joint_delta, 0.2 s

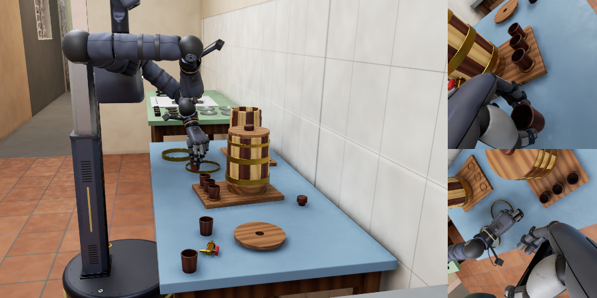R joints 69 115 -69 108 145 -90 61, 275 -401 398, -20 96 -17, 36 -9 -93, 56, tips 15 11 124, 24 82 126, 7 82 125, -10 40 66, -21 39 59. L joints 51 -2 -92 95 35 -60 29, 323 -219 76, 0 0 -100, -30 95 0, 31, tips 15 -23 124, 24 -68 126, 6 -69 125, -10 -40 61, -21 -40 56. Torso joints 733. Base. Camera 117 -1744 559, 20 94 -27, 98 -20 2

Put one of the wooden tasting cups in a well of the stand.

R466569495497443502538501t500500500i500499500m500500500r500500500l500500500 L510516530523489460542485t502480495i498511497m500511497r500500498l500500499 B500500500
